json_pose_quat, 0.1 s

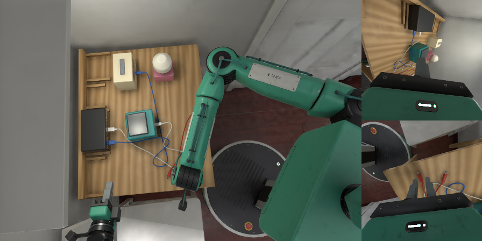R 386 145 45, -1 3 -100, 86 50 0, 21. L 594 290 205, 47 -68 -56, 32 -46 83, 0. Base. Camera 415 134 977, 11 -19 -98, -87 -50 0
{"right": {"position": [0.386, 0.145, 0.045], "rotation": [0.013, -0.499, -0.867, -0.009], "gripper": 0.021}, "left": {"position": [0.594, 0.290, 0.205], "rotation": [0.450, 0.842, 0.262, 0.139], "gripper": 0.000}, "base": [0.000, 0.000, 0.000]}

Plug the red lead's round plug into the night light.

{"right": {"position": [0.409, 0.150, 0.047], "rotation": [0.056, -0.541, -0.838, -0.042]}}
